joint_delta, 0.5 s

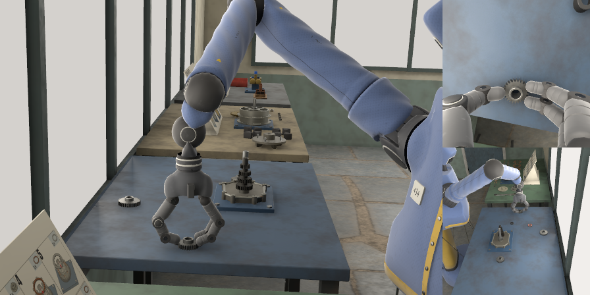R joints -45 143 45 124 -59 21 -9, 631 -224 11, -2 1 -100, -100 5 2, 34, tips 0 -31 159, 15 26 161, -15 26 161. Torso joints 494. Base. Camera 868 1188 567, -21 -95 -22, -98 21 3

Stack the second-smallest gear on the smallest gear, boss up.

R498495509499490502497485t500510495i500492497m500492497 T501
